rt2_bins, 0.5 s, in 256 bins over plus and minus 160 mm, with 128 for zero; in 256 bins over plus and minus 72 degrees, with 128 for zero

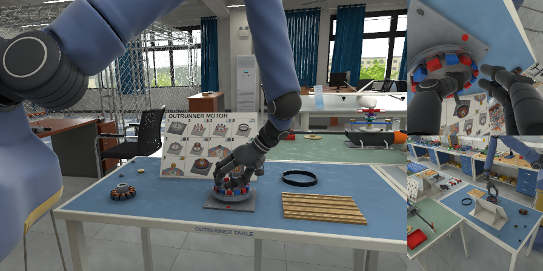R 375 -611 69, 24 60 -76, -41 77 48, 13, tips 0 -18 176, 15 18 178, -15 17 178. Base. Camera -493 -601 441, 97 6 -23, 6 -100 -4

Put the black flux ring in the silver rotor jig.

0 152 49 169 112 142 114 233 128 128 128 128 128 128 128 128 128 128 128 128
